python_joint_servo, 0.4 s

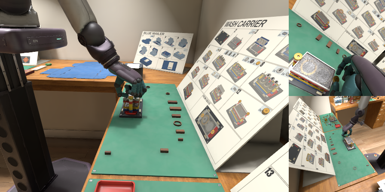R joints 35 54 25 114 -2 -17 -34, 525 -50 949, 0 0 -100, 99 17 0, 8, tips 17 31 106, 20 64 108, 6 44 72, -10 40 64, -22 40 58. Torso joints 855. Base. Camera 690 -547 1186, -21 89 -39, 97 24 3
arm.servo_j([0.612, 0.946, 0.434, 1.991, -0.027, -0.301, -0.590])
arm.gripper.move(0.008)
arm.move_thumb(0.017, 0.031, 0.106)
arm.move_index(0.020, 0.064, 0.108)
arm.move_middle(0.006, 0.044, 0.072)
arm.move_ring(-0.010, 0.040, 0.064)
arm.move_little(-0.022, 0.040, 0.058)
torso.move(0.855)
base.move(0.000, 0.000, 0.000)

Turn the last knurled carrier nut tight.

arm.gripper.move(0.000)
arm.move_thumb(0.008, 0.037, 0.105)
arm.move_index(0.027, 0.056, 0.107)
arm.move_little(-0.021, 0.040, 0.058)
